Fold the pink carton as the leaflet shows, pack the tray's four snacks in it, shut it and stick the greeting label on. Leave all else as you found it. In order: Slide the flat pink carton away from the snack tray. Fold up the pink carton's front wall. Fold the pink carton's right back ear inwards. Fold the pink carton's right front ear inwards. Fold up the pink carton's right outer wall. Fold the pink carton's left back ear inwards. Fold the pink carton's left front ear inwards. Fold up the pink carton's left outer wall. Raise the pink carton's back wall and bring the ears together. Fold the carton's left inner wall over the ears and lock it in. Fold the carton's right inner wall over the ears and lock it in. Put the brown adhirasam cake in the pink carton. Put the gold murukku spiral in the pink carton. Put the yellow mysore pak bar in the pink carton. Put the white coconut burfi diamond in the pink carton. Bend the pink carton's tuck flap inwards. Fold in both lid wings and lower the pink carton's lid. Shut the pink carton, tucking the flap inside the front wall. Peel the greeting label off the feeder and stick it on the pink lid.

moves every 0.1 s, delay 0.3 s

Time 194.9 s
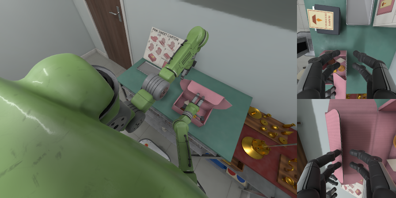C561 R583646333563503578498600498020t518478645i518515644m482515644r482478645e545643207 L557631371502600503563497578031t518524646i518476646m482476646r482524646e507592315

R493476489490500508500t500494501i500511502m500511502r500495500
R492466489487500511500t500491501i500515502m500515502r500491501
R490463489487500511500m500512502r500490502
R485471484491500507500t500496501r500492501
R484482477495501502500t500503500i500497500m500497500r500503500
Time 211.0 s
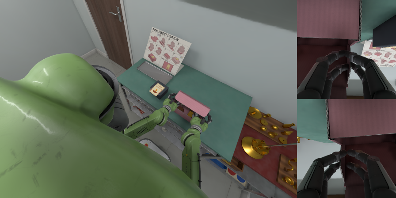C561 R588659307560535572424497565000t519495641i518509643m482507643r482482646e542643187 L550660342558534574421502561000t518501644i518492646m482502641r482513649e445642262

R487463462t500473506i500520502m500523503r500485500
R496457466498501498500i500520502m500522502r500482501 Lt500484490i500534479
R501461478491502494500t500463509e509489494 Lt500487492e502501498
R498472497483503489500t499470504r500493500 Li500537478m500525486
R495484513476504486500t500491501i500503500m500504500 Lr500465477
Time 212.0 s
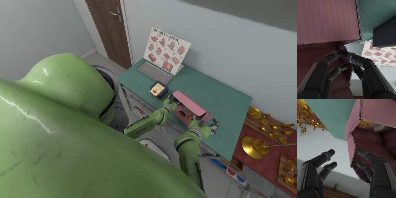C561 R578636295571549550430543557053t518465647i518534647m482535647r482466647e549639193 L550660342558535573421503561000t518496642i518488647m482499643r482511648e445642262

R496496519471492501500m500500499
R496497519472489504500e494478543 Le500501500
R496498519473487506500m500499500e497475538 Le500502500
R496497518475485508500m500499500
R497497517477482509500
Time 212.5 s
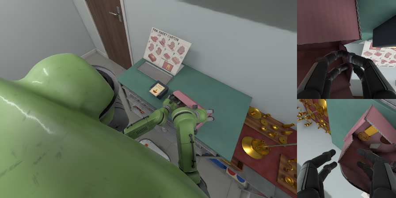C561 R576636303567567531426563523052t518466647i518534647m482535646r482466647e544633219 L550660342558535573421503561000t518496642i518488647m482499643r482511648e445642262

R496497518479480510500m500498500
R495499518481478512500t499506499i500495499m500497500r500505499
R495500517483476513500t499516498i500487497m500490499r500513498
R495500517486474513500t499524496i500477494m500480496r500522495
R494501517489473514500t498529494i500473491m500474493r500526492
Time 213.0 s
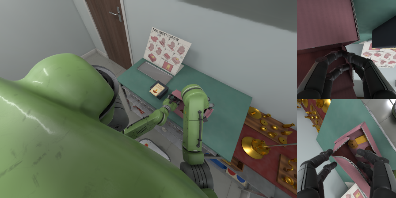C561 R574634312548586518418551474059t520458647i518533647m482534646r482467646e545620235 L550661342558535574421503561000t518496642i518488647m482502642r482515649e445643261

R496501516492473514500t499518496i500484495m500481495r500516495
R498498514494473513500t500488503i500520505m500516503r500481504
R498504509497479510500t500480505i500528507m500526506r500473507
R498512503499490505500t500484504i500527506m500529505r500475506e504502500
R498519499i500516501m500512501r500490501e500508494 Lt500489493i500532481m500518488r500468480
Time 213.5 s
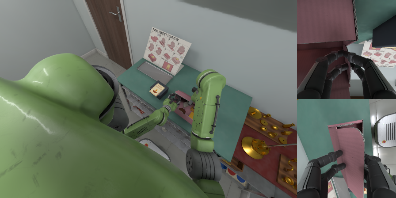C561 R571635320519597515432524430014t518481643i518511641m482515642r482488641e550611243 L550660342558535574421503561000t518497643i518489647m482500642r482512648e445643261

R498521498i500509500m500499499e498510492 Lt500502499i500516491m500504497r500483490
R498518497t500501500m500494499r500501500e499511492 Lt500515503i500499498m500488503r500500497
R498512497i500501500r500501500e499509495 Lt500518504i500494499m500484504r500505499e499497499
R498507497i500498500 Lt500516504m500483505r500507500
Ri500494500 Lm500488503r500507501
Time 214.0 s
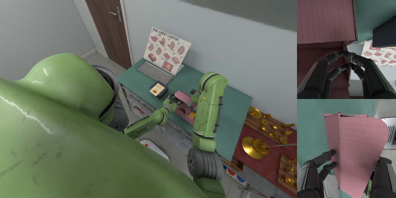C561 R570642320513598516438521424060t518465647i518541647m482537647r482465647e550613242 L550660342558535573421503561000t518501642i518490646m482497642r482511647e445643262

Ri500493500m500499500 L492495490m500496501r500503501
Ri500493500 L482488476r500501500
Ri500494500r500503500 L470486472t500506500i500493500m500496499r500506500
Ri500494500 L460487478t500512500i500488500m500490500r500511500
Rt500500499r500504499 L461492489501499505500t500513500i500487500m500488500r500512500
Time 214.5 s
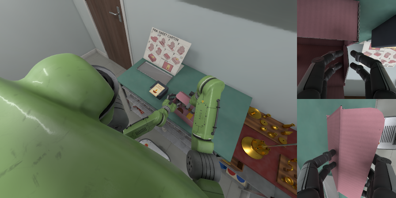C561 R569645320513598516438521425055t518466647i518538647m482534647r482464647e550616240 L546659337558535573421502561017t518517646i518483646m482481647r482518647e440641260

Ri500495499r500505499 L469496499503498514500r500509500
Ri500495499r500506499 L479499505504497522500
L485500506504497526500
Rt500501500r500507500 L488500506502498528500
Ri500497500r500508500 L488500506500500529500
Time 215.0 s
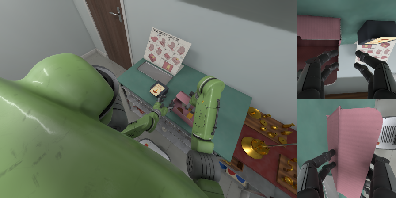C561 R570645320513598516438521425052t518465646i518533646m482534647r482463646e550616241 L529656333548544576421483559045t518531646i518470646m482470647r482530647e428634256

L488500507497503529500
Rt500501500i500498501r500509500 L488500508495505529500
Rr500509499 L491500510493507528500
L495502512491508527500
Rt500501500r500510499 L501503513489510525500
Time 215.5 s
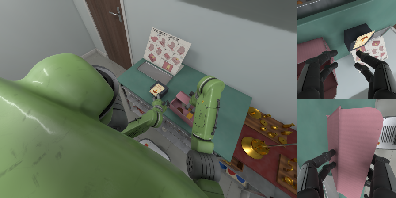C561 R570645320514598516438521425051t518466646i518533646m482534647r482464647e550616240 L522657336526562574439452563045t518531646i518470646m482469647r482531647e438638259

L507503512487512523500
L512502510486514521500
Rr500510498 L514501509486516519500
Rr500511498 L514501508485518516500
L514501507484519514500
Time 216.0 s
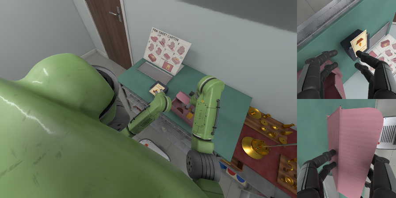C561 R570645320514598517438521425052t518466646i518535647m482534647r482464647e550616240 L524659342506584553480449584045t518531646i518470646m482469647r482531647e461640268

L514501506483521512500
Ri500496499r500511498 L514501505483522509500
Ri500495499 L513501505483523506500
Rr500512498 L513501506484523503500
L513501506484524500500
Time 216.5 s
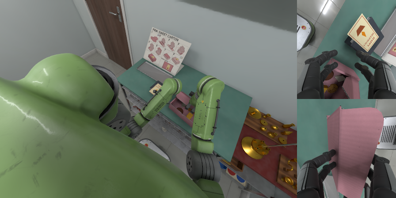C561 R569645320514598517438521425052t518466646i518535647m482534647r482465647e550616240 L530661345501596528518472594045t518531646i518470646m482469647r482531647e478633281

L513502505485524498500
Rt500499500i500496500 L517502506487521497500
Rr500512498 L524504509490516497500
L522507508494510497500
Rr500513498 L511511503498505498500
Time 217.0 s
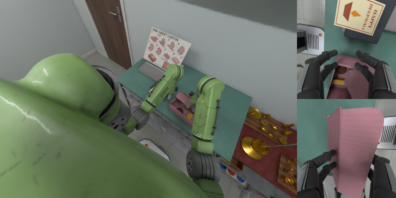C561 R569645320514598516438521425051t518466646i518534646m482534647r482465647e550616240 L538662347506600499556498583045t518531646i518470646m482469647r482531647e486625293

L502514499
Ri500496501 L499515498
L499511499
L500505499
Ri500496500
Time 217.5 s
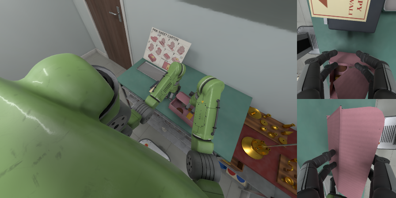C561 R569645319514598516437521425052t518466646i518534646m482534647r482466646e550616240 L544668349508599493564501577045t518531646i518470646m482469647r482531647e490626298

hold
Ri500497500m500501500r500512499
R498501497t500497500i500499500m500503500r500509499 L499499499
R494503494499502501500t500499500i500498500m500501500r500511499 L499495499m500501501
R493503493499504501500t500495500i500504500m500505500r500505499 L502494499501503500500
R493502493499505501500t500500501i500500499m500501500r500508499 L505495498501509500500
R495502494498505501500t500495500i500506500m500506500r500500499 L505501498500510500500
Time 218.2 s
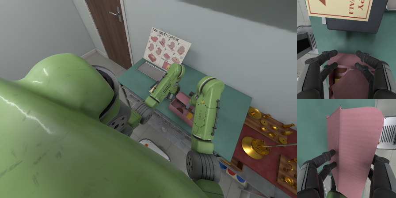C561 R568645319513598516437521426055t518464646i518535647m482536647r482466647e549616239 L544668350508599493564501577045t518531646i518470646m482469647r482531647e490626298

R496502495498505502500t500499500i500502500m500501500r500502500 L502506499
R497502496498503502500t500495500i500508500m500505500r500495500 L500507500
R496502496498502502500t500499500i500502500m500501500
R496502496t500495500i500505500m500505500r500491501 Lm500501500
R497502496498500501500t500498500i500501500m500501500r500494501
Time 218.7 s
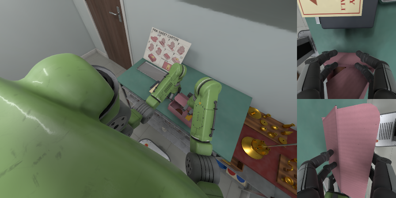C561 R566646316512598513430518431066t518459647i518541647m482540647r482464646e549616238 L546669350507599492571501570045t518531646i518470646m482469647r482530646e491626299

R497502496498500501500t500495500i500505500m500506500r500491501
R496502496498500502500t500492500i500508500m500508500r500488500
R496503495497500503500t500491500m500508500r500488499
R496503495496500504500t500493500r500491499 Lr500501501
R496503496495500505500
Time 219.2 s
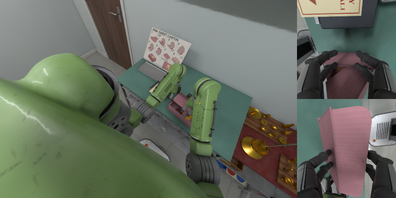C561 R564647315510599511429515431077t518453647i518546647m482546647r482452647e549616238 L546669350508599492571501570045t518531646i518470646m482469647r482530646e491626299

R496503496495500505500r500499500e502489503 Lm500502500e500502499
R497503497496500504500t500502500r500504500e502491503 Lr500502501
Rr500505501
Rt500504500i500498500m500498500r500503501
Rt500508500i500492500m500492500r500508501
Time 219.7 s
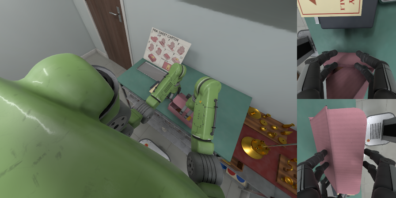C561 R562649313503600503429504430090t518445646i518551647m482551647r482444646e549613239 L546670350508599492571500570045t518531646i518470646m482469647r482530646e491627299

R499500499500500501500t500510500i500490500m500490500r500510501 Lm500503500
R498500498499500502500 L499504499r500503501
R497500498497500504500t500508500i500494500m500493500r500509500 L499505499
R496501497495500505500t500505500i500496500m500497500r500507500 L499505499r500500499
R495503496494500506500t500504500i500498500m500499500r500505500 Lr500499499
